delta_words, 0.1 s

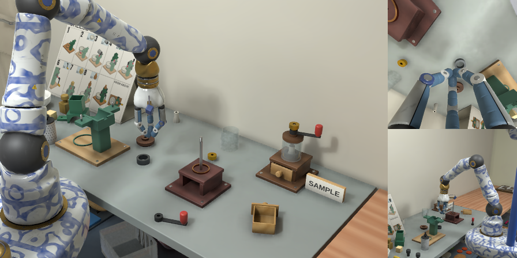R -126 728 1334, 1 100 0, -91 1 41, 0, tips 0 -7 147, 7 4 147, -7 5 147. Base. Camera 1708, 0 47 88, 100 0 0

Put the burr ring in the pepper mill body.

R left 16 down 16 away 13 cw 2 open 50t500474500i525514500m476514500
